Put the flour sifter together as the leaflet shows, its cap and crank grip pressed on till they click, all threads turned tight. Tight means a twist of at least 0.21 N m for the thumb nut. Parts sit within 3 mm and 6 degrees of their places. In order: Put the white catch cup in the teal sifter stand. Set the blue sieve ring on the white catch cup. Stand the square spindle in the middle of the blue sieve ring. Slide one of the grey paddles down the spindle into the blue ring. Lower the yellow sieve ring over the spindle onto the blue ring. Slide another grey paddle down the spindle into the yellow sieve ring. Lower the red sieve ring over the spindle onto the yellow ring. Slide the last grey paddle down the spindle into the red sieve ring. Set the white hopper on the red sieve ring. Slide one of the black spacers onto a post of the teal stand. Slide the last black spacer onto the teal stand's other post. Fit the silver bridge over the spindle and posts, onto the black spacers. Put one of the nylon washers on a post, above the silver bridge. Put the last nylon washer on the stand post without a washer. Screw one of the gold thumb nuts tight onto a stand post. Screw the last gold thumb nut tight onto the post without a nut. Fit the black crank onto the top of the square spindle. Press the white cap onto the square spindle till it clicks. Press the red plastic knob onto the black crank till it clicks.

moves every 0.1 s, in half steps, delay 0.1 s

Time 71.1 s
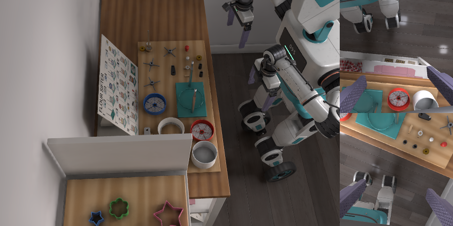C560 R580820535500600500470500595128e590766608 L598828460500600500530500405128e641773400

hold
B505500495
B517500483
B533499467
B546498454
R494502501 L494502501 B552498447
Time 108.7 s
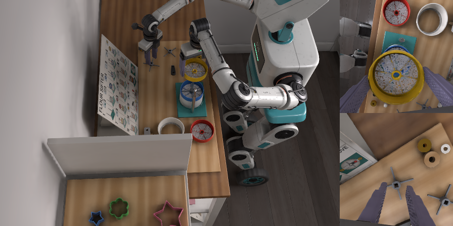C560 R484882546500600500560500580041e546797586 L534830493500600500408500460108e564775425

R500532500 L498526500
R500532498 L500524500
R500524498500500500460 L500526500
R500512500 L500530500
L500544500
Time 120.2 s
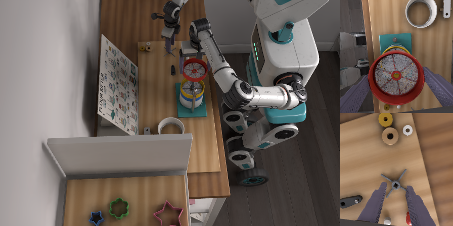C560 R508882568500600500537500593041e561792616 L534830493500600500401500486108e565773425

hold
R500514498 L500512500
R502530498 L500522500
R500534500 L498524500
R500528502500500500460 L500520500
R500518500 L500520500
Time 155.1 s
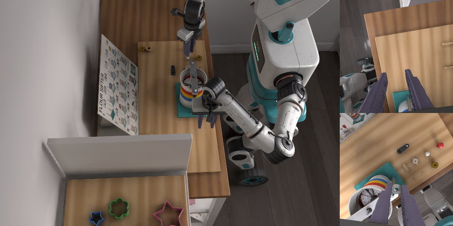C560 R529830517500600501564500577020e555773587 L543830425500600500400500496038e599789382

R514486481
hold
hold
hold
hold
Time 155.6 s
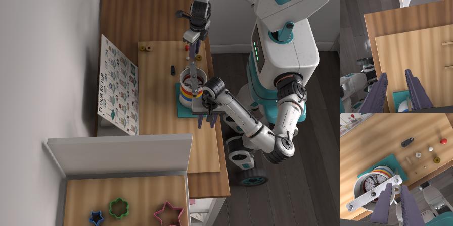C560 R533827512500600500560500580020e556771583 L543830425500600500400500496038e599789382

R500514500
R500532500
R498544500e494512505
R500548500e494512505
R500538500
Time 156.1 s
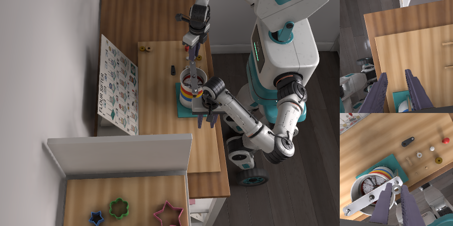C560 R533833512500600500560500580020e555773584 L543830425500600500400500496038e599789382

R500524500
R500518500
R500516500
R500516500
R500514500
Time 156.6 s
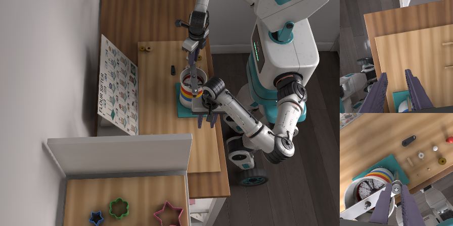C560 R533840512500600500560500580020e553776585 L543830425500600500400500496038e599789382

R500508500
hold
hold
R500502500500500500513
hold
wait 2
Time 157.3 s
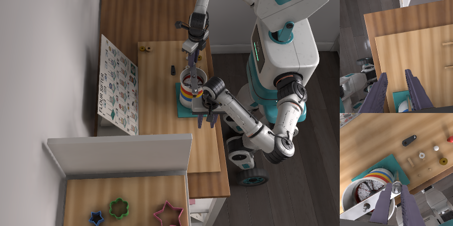C560 R533842512500600500560500580020e553777585 L543830425500600500400500496038e599789382

hold
hold
R500492502
R500478502
R500458502500498500510
R500442502500494500500
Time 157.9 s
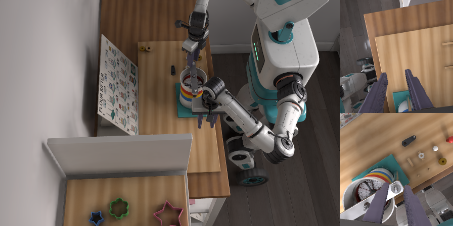C560 R533839512500600500560500580033e554775585 L543830425500600500400500496038e599789382

R499452514500490500500
R497480530500488500500
R495512553500486500500
R495536571500482500500e508522566
R494552581502480500500e513530575
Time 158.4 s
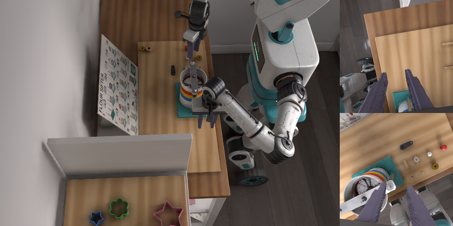C560 R533832519500600500552501585043e555775591 L543830425500600500400500496038e599789382

R494564583502478498500e513540575
R495578573500478498500e511548567
R495590557500478500500e507550554
R495598537502478500500e501548534
R498604518502478500500e494548517
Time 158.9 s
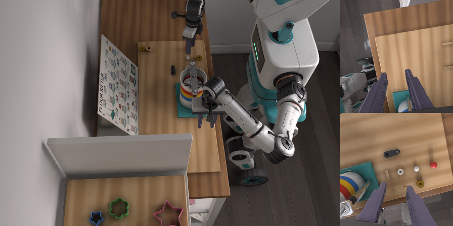C560 R531855540500600499531500595043e558789611 L543829425500600500400500496038e599789382

R501604506500478500500e491546509
R500600502500480500500
R500582500500484502500
R500558500500490502500
R500532500500494500500
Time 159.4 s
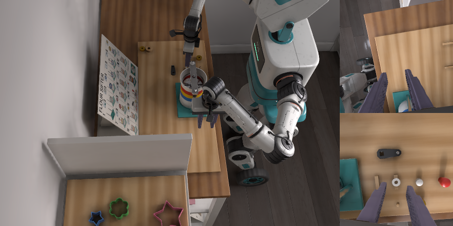C560 R531880542500600500514500599043e556800611 L543830425500600500400500496038e599789382

R500512500
hold
R500500500
hold
R500506500
R500518500
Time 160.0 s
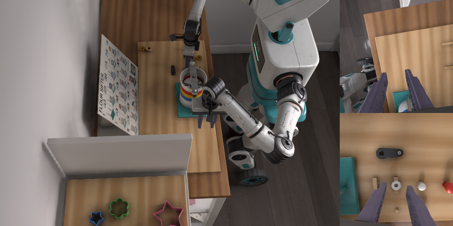C560 R531883542500600500512500599043e555801611 L543830425500600500400500496038e599789382

R500526500
R500526500
R500520500500500500460
R500510498500500500460
R500502498500500500460
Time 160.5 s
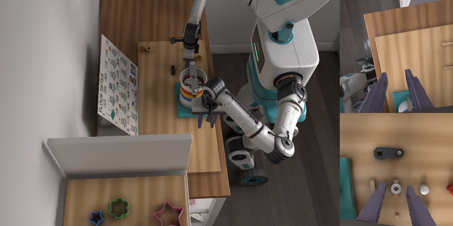C560 R531889542500600500512500599043e555804611 L543830425500600500400500496038e599789382

R500500500
R500500500500500500460
hold
hold
hold
hold
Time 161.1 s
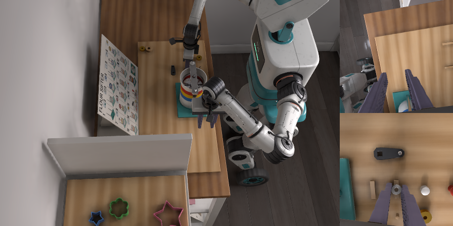C560 R531889542500600500512500599021e555804611 L543830425500600500400500496038e599789382

R500484500
R500464500
R500438500
R500418502500500500500e511458505
R500402502e512452503
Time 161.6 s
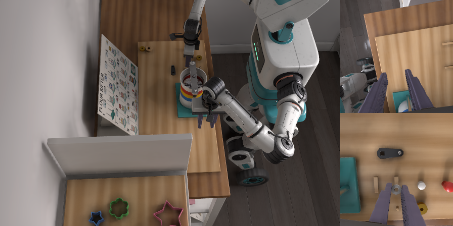C560 R531879542500600500512500599021e555801611 L543830425500600500400500496038e599789382

R500396500e512452499
R499394494
R501394488
R503400472
R503408451
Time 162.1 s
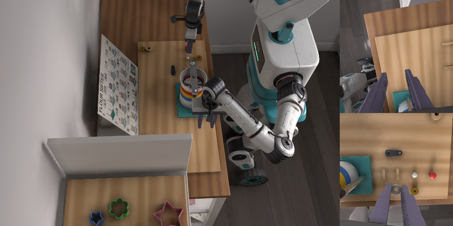C560 R531847539500600500512500599021e558785609 L543830425500600500400500496038e599789382

R503424431e487452433
R506442413
R507460403
R504474397
R506484393
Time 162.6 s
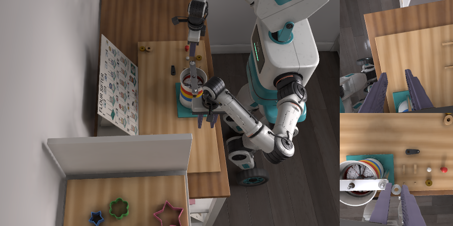C560 R533833518501600501512499599021e555777591 L543830425500600500400500496038e599789382

R506486393e497484402
R506486393
R506486395
R506488399
R505488407
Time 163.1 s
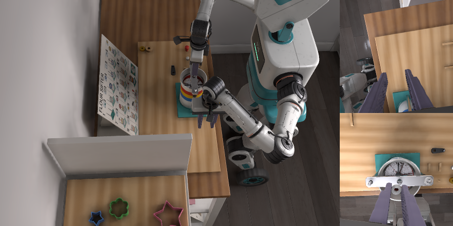C560 R535829486501600501512499599021e555774556 L543830425500600500400500496038e599789382

R503492429
R502494454
R500496478
hold
hold
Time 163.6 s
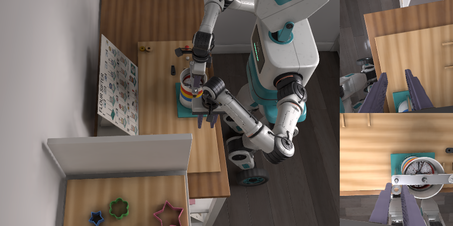C560 R536827474500600500512500599021e558775544 L543830425500600500400500496038e599789382

hold
R500516500
R500532500
R500544502
R500548502
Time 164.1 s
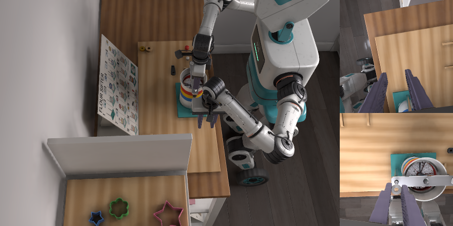C560 R535833474500600500512500599021e556777546 L543830425500600500400500496038e599789382

R500536500
R500524500
R500518500
R500516500
R500516500
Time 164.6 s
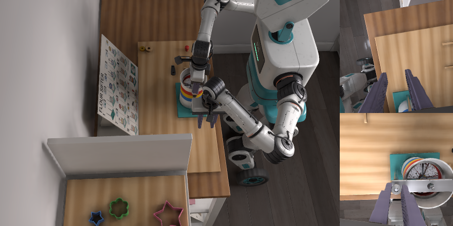C560 R536840474500600500512500599021e554780547 L543830425500600500400500496038e599789382

R500514500e500498502
R500508500
hold
hold
R500502500500500500512
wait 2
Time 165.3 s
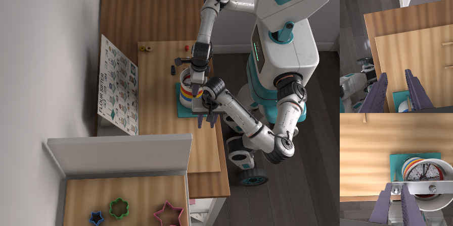C560 R535842475500600500512500599021e554780547 L543830425500600500400500496038e599789382

hold
R500500500
R500486500
R500468500500500500517
R498448502
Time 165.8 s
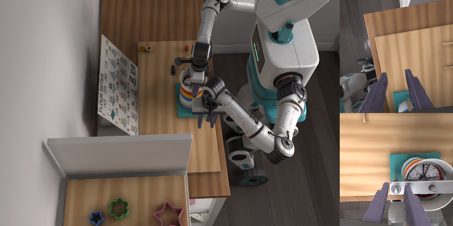C560 R535841475500600500512500599033e554779547 L543830425500600500400500496038e599789382

R495440509
R484462524
R470492543
R458518562
R449532577
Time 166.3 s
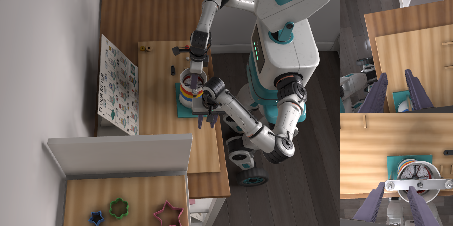C560 R532831480500600500512500599050e555776550 L543830425500600500400500496038e599789382

R446538584
R444540586
R444540586
R444538586e492518563
R444538586
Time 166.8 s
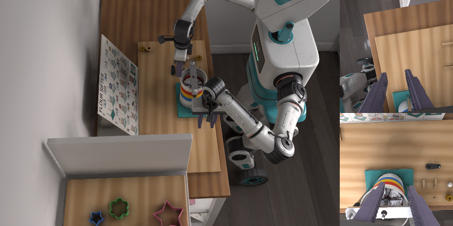C560 R516842505500600500512500599050e549782574 L543830425500600500400500496038e599789382

R444538584
R444540584
R442538586
R444538586
R444538584
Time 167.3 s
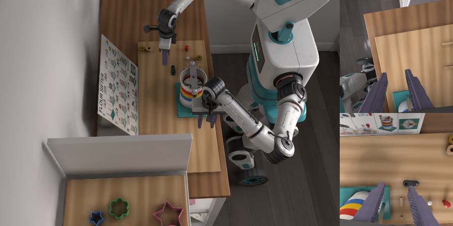C560 R501852526500600500512500599050e548789585 L543830425500600500400500496038e599789382

R444538584
R444540586
R444540586
R444538584
R442538584
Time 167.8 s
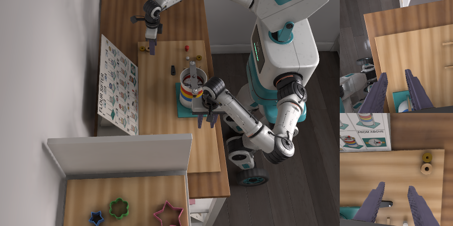C560 R484864552501600500512500599050e547798592 L543830425500600500400500496038e599789382

R446542582
R454554569
R465562550
R478556526
R491542509
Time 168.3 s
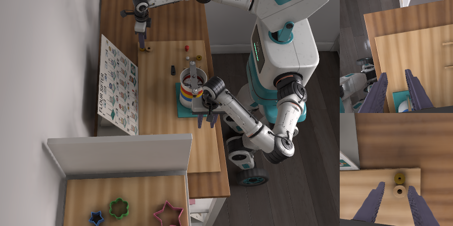C560 R472878571501600500512500599050e545808587 L543830425500600500400500496038e599789382

R498524500
hold
R500500500
hold
hold
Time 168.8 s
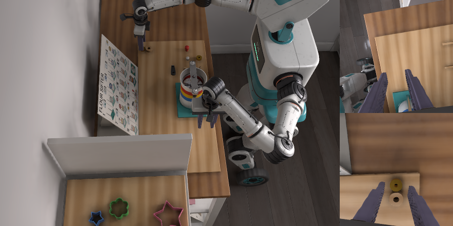C560 R472882571500600500512500599050e545810587 L543830425500600500400500496038e599789382

hold
R500516498
R500532498
R500538500
R500530500500500500460
R500520498500500500460
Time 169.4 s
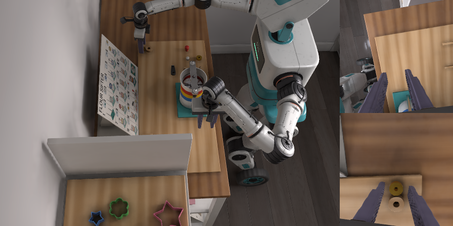C560 R472889571500600500512500599050e545813586 L543830425500600500400500496038e599789382

R500508498500500500460
R500502500
R500500502500500500467
R500500500
hold
hold
